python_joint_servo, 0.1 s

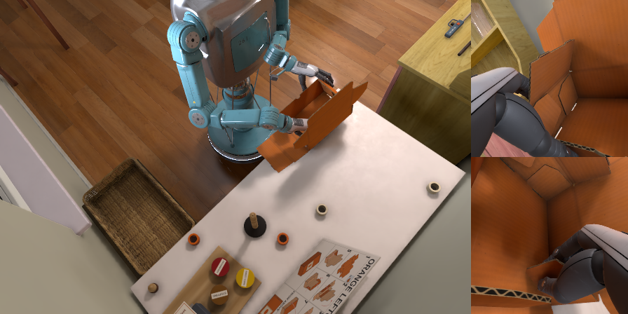R joints 26 19 -26 103 37 -59 -24, 524 -91 832, 27 10 -96, 61 75 25, 0, tips 13 41 123, 22 52 126, 4 52 124. L joints 10 2 -53 121 -61 -89 72, 432 68 903, 56 3 -83, -71 -50 -50, 90, tips 15 -1 126, 13 -109 122, 1 -103 125. Torso joints 293. Base. Camera 863 -659 2021, -37 23 -90, 70 71 -11
right.servo_j([0.452, 0.334, -0.460, 1.789, 0.653, -1.022, -0.411])
right.gripper.move(0.000)
right.move_thumb(0.013, 0.041, 0.123)
right.move_index(0.022, 0.052, 0.126)
right.move_middle(0.004, 0.052, 0.124)
left.servo_j([0.171, 0.029, -0.922, 2.110, -1.068, -1.548, 1.254])
left.gripper.move(0.090)
left.move_thumb(0.015, -0.001, 0.126)
left.move_index(0.013, -0.109, 0.122)
left.move_middle(0.001, -0.103, 0.125)
torso.move(0.293)
base.move(0.000, 0.000, 0.000)

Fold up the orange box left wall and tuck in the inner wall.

right.servo_j([0.450, 0.323, -0.480, 1.721, 0.674, -1.003, -0.439])
right.gripper.move(0.001)
right.move_thumb(0.019, 0.069, 0.110)
right.move_index(0.019, 0.031, 0.115)
right.move_middle(0.005, 0.042, 0.120)
left.servo_j([0.169, 0.027, -0.915, 2.098, -1.030, -1.529, 1.255])
left.gripper.move(0.074)
left.move_thumb(0.016, -0.010, 0.127)
left.move_index(0.021, -0.090, 0.128)
left.move_middle(0.004, -0.094, 0.126)
torso.move(0.292)
